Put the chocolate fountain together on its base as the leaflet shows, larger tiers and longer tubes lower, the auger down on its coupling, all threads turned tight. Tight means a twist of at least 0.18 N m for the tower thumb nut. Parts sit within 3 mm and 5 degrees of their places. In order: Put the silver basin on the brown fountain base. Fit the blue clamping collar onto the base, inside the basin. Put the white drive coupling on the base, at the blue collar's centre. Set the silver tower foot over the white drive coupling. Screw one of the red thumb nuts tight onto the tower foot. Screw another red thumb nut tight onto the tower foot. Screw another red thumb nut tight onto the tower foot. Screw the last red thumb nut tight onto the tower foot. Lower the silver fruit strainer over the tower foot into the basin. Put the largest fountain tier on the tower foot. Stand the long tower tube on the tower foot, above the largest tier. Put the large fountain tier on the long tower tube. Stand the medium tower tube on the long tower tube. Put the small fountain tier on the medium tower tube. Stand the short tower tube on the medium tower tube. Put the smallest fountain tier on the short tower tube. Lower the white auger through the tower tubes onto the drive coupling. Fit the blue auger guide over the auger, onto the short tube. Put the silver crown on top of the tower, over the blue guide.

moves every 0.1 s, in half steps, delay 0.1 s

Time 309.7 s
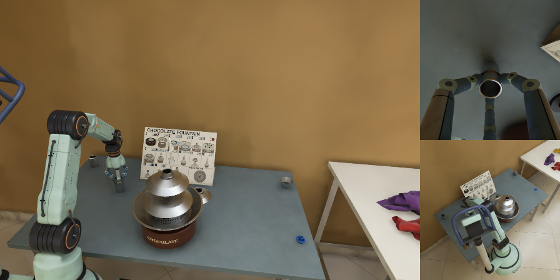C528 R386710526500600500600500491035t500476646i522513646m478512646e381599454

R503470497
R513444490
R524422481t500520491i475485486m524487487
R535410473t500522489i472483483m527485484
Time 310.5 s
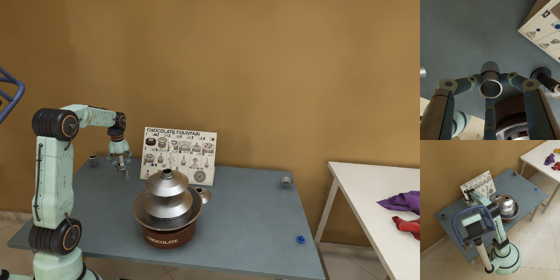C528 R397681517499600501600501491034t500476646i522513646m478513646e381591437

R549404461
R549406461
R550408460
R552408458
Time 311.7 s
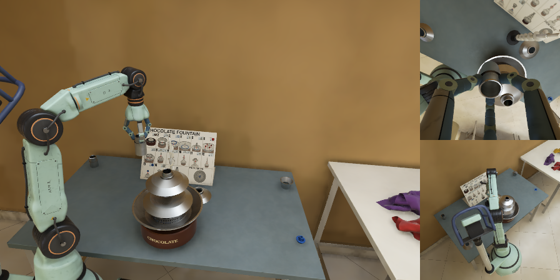C528 R433625488500600501600501492034t500476646i522513646m478513646e376587425

R582470432
R585490429
R585508429
R580526435
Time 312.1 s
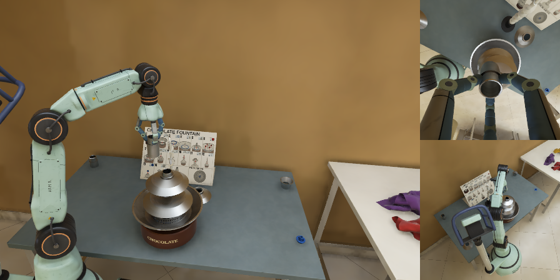C528 R450620473499600501600501492034t500476646i522513646m478513646e381588428

R567536445
R543536467
R520530486
hold
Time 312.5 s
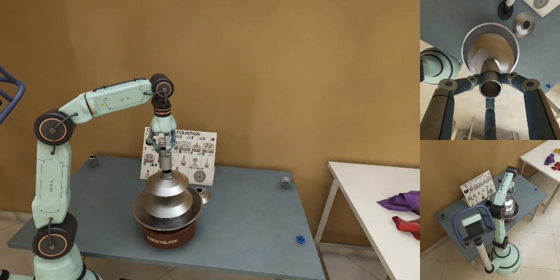C528 R462627464499600501600501492034t500477646i522513646m478513646e385589430

R501504499
hold
hold
R500500500
R501504501499500499500
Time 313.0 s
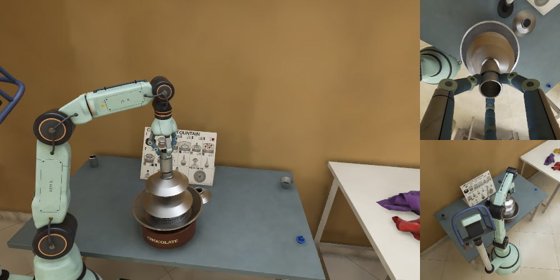C528 R462629463500600501600500492034t500476646i522513646m478513646e385589429

R503506503
R503508503
R501508501
R500510500
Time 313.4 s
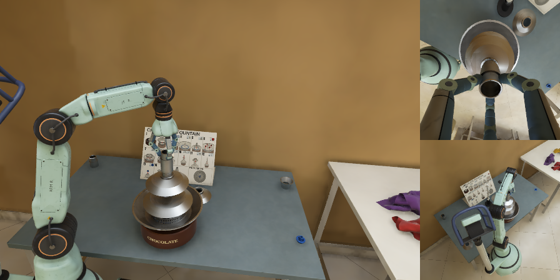C528 R463630464501600500600499492034t500476646i522513646m478513646e385589430

R500510500
R500510500
R500508500
R500510500
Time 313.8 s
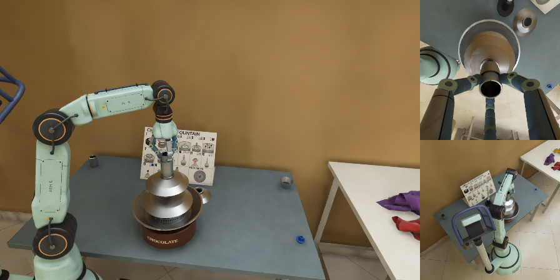C528 R463633464501600500600499492034t500476646i522513646m478513646e385589429

R500510500
R501510499
R501508499
R500508500
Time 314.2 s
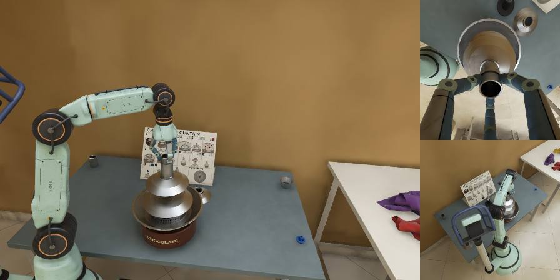C528 R463635464501600500600499492034t500476646i522513646m478513646e384589429

R500512500
R500498500
hold
Rt500524488m532483479
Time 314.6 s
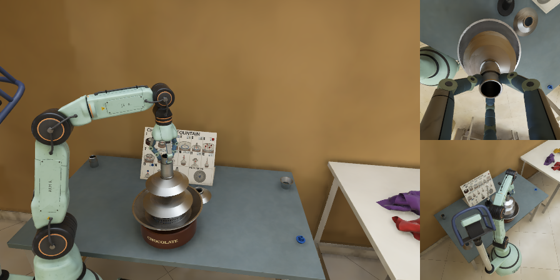C528 R463634464501600500600499492034t500477645i522513646m478513646e384588429

R500500500
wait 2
Rt500516493i478487488m522488488
R500500500499500501500t500504499i494497498m506497498
Rt500499500i501501500m499501500
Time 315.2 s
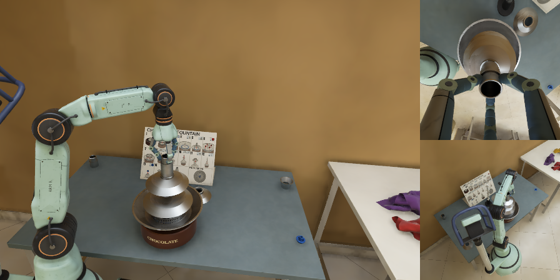C528 R463635464501600500600499492034t500476646i522513646m478513646e384589429

Rt500497500i503501500m497502500
Rt500494500i505503500m495503500
Rt500492500i505503500m494503500
Rt500494500i504502500m496502500
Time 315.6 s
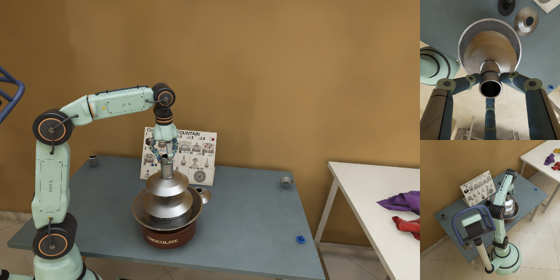C528 R463635464500600499600500492042t500473646i526515646m475515646e385589429

Ri502500500
hold
hold
R500488500t500493500i505504500m494503500
R500472500
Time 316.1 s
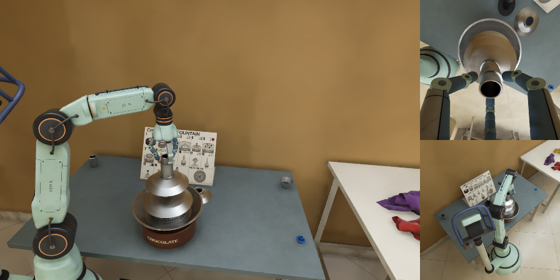C528 R463635464500600499600500492051t500467646i529516646m471517646e385589429

R501446501
R506432508i502501500
R522456541
R539496572501500499500
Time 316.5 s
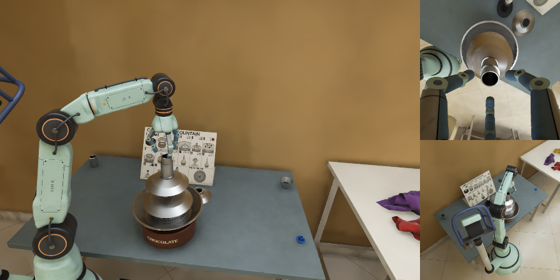C528 R463624464500600499600500492064t500460646i534520646m466520646e388589430

R549526587
R548538588
R546552584
R544564579503500500500
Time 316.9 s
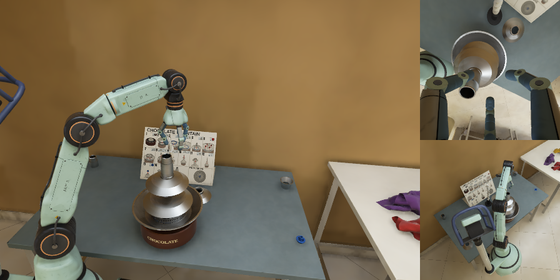C528 R472627481501600499600499492064t500460646i534520646m465520646e403595438

R536574569504500499500
R533582560
R528590552
R526598548
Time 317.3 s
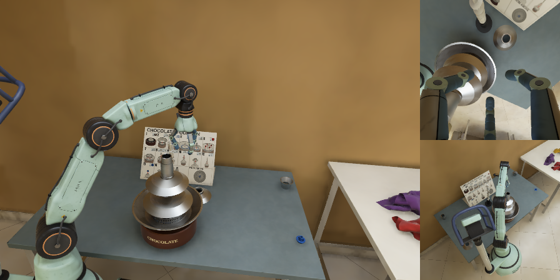C528 R480642496501600500600499491064t500460646i534520646m465520646e412602446

R525596543503500497500
R523596542
R522596541
R523600542
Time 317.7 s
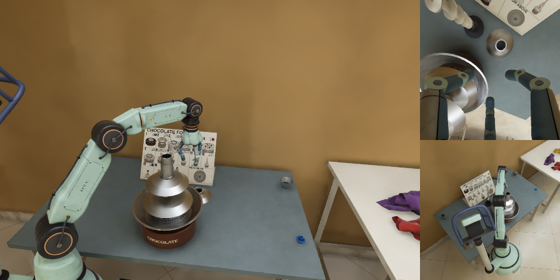C528 R486666507502600501600498491064t500460646i534520646m465520646e418609453

R522596541
R522594541504500499500
R523594539
R522598538
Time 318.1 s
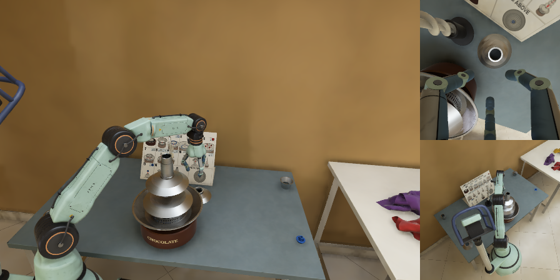C528 R490684515502600502600498491064t500460646i534520646m465520646e423616458

R513592527
R507582513
R503562506
R501540501
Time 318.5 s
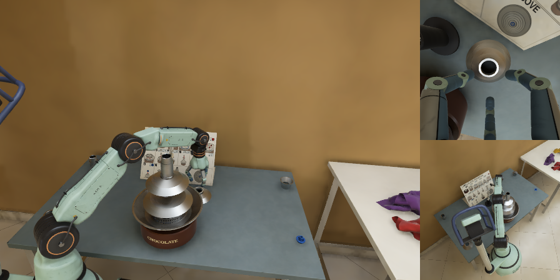C528 R494704521502600502600498491064t500460646i534520646m465520646e428625463

R500516500
hold
hold
R496508501
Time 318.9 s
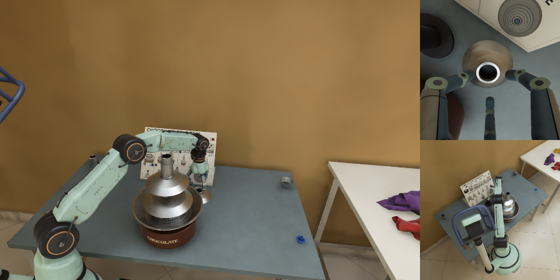C528 R494709521502600503600498491064t500460646i534520646m465520646e428627464

R494518503500498497500
R494534503
R496544504t500504500i496498500m504498500
R497538503
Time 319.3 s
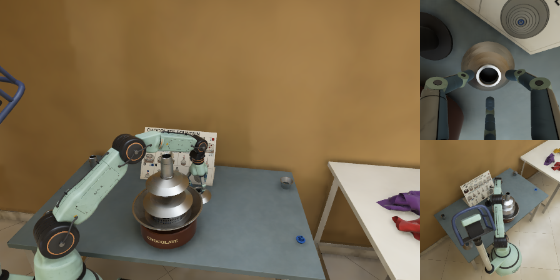C528 R493713521503600503600497492064t500460646i534520646m465520646e428627465

R499526501t500504500i496497500
R500514500t500504500i496497500m503498500
Rt500504500i496497500m503498500
Rt500504500i496498500
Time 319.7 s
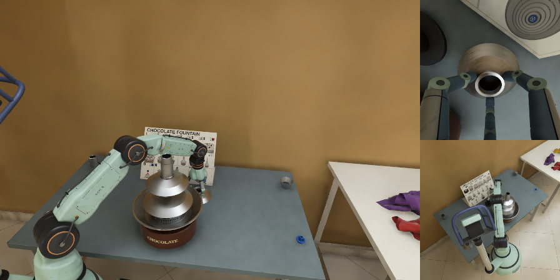C528 R493719522503600503600497492055t500464646i530517646m469518646e428629466

Rt500499500i501500500m504498500
hold
Rm504497500
Ri498499500m501499500
Rt500511497i485492495m513492495
Rt500521493i473485488m525485489
Rt500528489i466481481m533481482
hold
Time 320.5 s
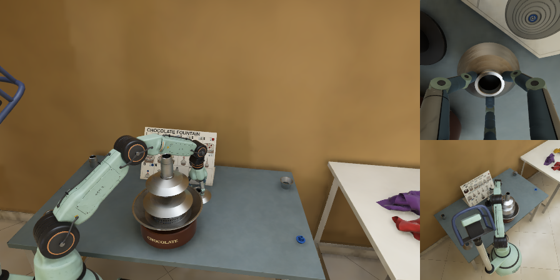C528 R493719522504600502600496492050t500466646i528516646m472516646e428629466

Rm531482483
hold
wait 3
R500488500
R500470500
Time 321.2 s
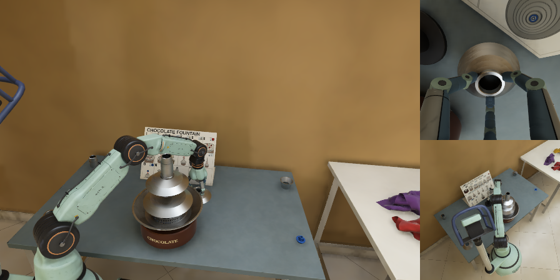C528 R493719522504600502600497492049t500467646i528517646m473516645e428629466

R500440497
R499416496
R497398492
R493394485i468479481m531483483
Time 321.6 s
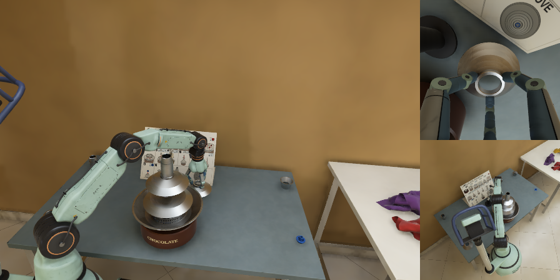C528 R492705521504600503600497492049t500467646i528517646m472516645e426625464

R488392478
R485390472
R484396465499500501500
R482398461
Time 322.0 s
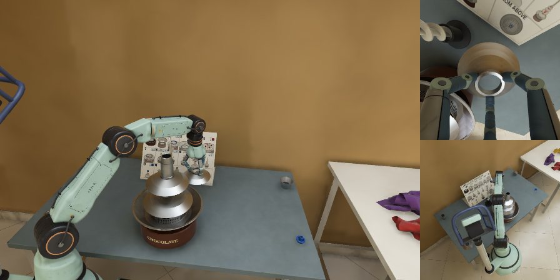C528 R490681516504600503600497492049t500467646i528516646m473516645e422616458

R478398459
R478398456
R478398456
R478398456
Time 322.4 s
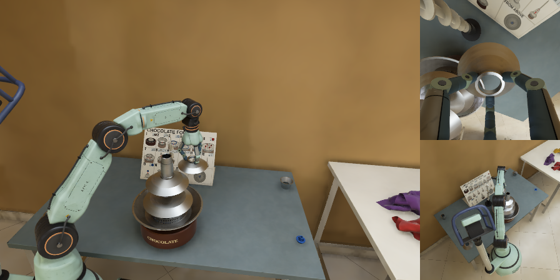C528 R485659507503600503600497492049t500467646i528516646m473516645e416607452

R478402456499500501500
R477402452
R474404447i468479481m531484484
R471408444
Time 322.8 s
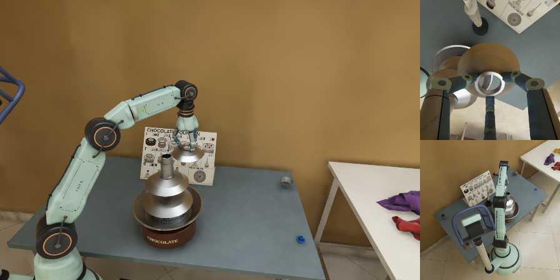C528 R480635495503600503600497492049t500467646i528516646m473516645e411601445

R468412438
R467420434
R461428426499502501500
R456442419
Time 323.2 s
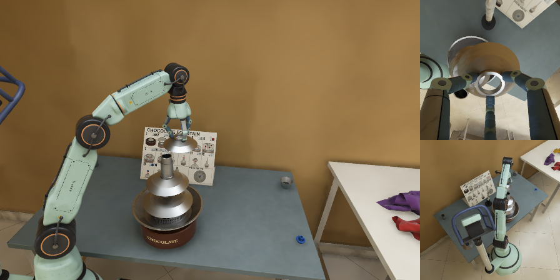C528 R473619483503600503600497492049t500467646i528516646m473516645e408597440

R453470413499500501500
R456504416
R469544440
R485570472
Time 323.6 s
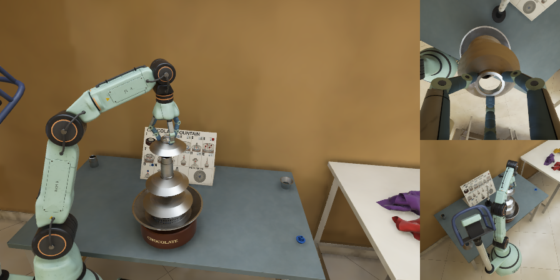C528 R464615465503600503600498492049t500467646i528516646m473516645e393590432

R496564490
R500540497
R500520500
hold
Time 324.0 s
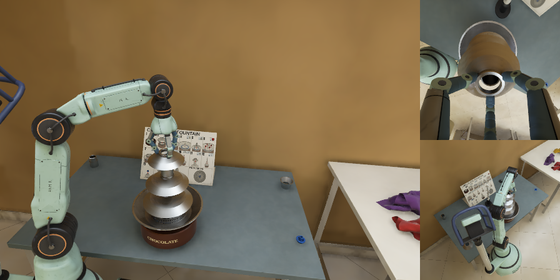C528 R463627463502600502600498492049t500467646i528516646m473516645e384588429

hold
hold
R500500500
R500502503497500497500
R500504503
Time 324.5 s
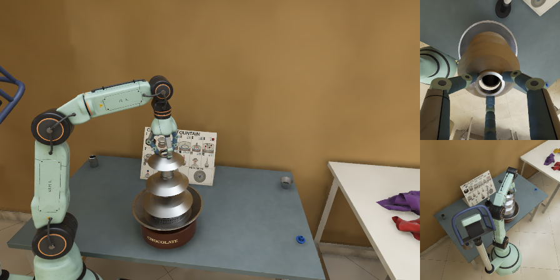C528 R463628463502600502600498492049t500467646i528516646m473516645e384588429

R500508503500500497500
R500510500
R500510500
R500510500
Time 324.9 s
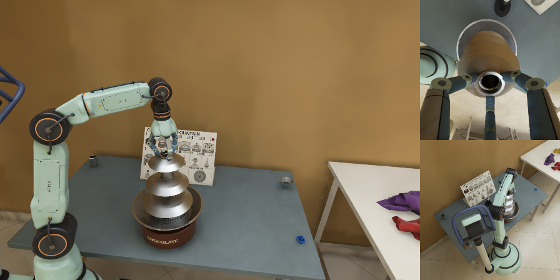C528 R463630463504600501600496492049t500467646i528516646m473516645e383588429

R500510500
R500510500
R500508500
R500508500
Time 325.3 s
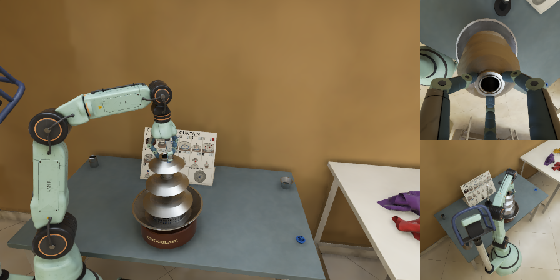C528 R463632463504600501600496492049t500467646i528516646m473516645e383588429

R497510500
R499510499
R500508500
R500510500
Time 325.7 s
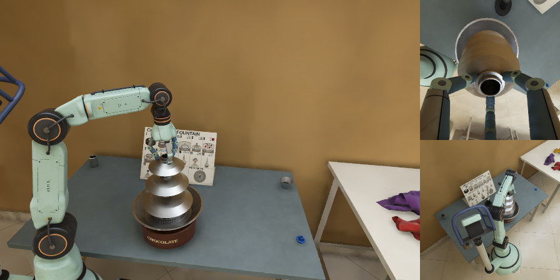C528 R463634463504600501600496492049t500467646i528516646m473516645e382588428

R500510500
R500508500
R500512500
R500500500i468479481m530483485
hold
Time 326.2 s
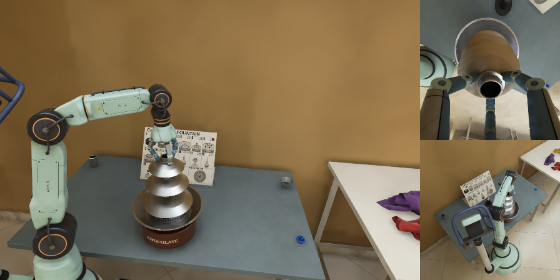C528 R463635463504600501600496492049t500467646i528516646m473517645e382588428

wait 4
Rt500513496i483488493m516491494
Rt500501500i499500500m501500500
Rt500498500i502501500m498501500
Rt500496500i503502500m497502500
Rt500495500i505503500m494503500
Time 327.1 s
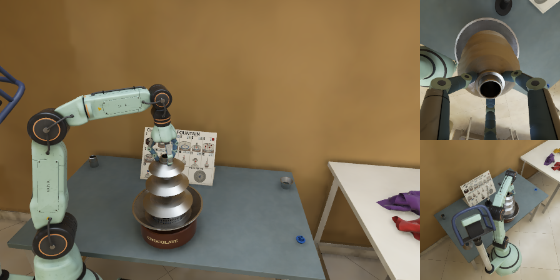C528 R463635463504600501600496492053t500465646i530517647m472518646e382588428

Rt500494500i505503500m494503500
Rt500498501i503502500m496501501
hold
Rm499500500
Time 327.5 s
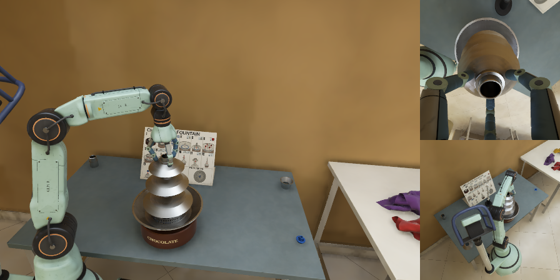C528 R463635463504600501600496492064t500460646i535520647m466520647e381588428

hold
hold
R500488500t500499500
R499472501
R487450507
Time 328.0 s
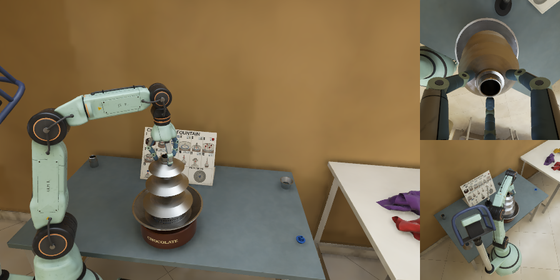C528 R463634463504600501600496492064t500460647i535520647m465520646e382588428

R473436516t500505500i496498500m504498500
R447444532501498501500
R424462544503496503500i496498500m504498500
R414476551503494503500t500505499i494496499m506497499
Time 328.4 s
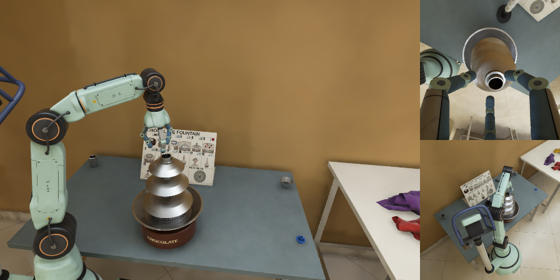C528 R454622468504600502600496493057t500464647i532519647m468519646e381588428

R412484554504496504500t500501500i499500500m500499500
R413494561506496503500i500499500m500500501
R416504563506496503500i501501500
R420516568504496504500t500499500
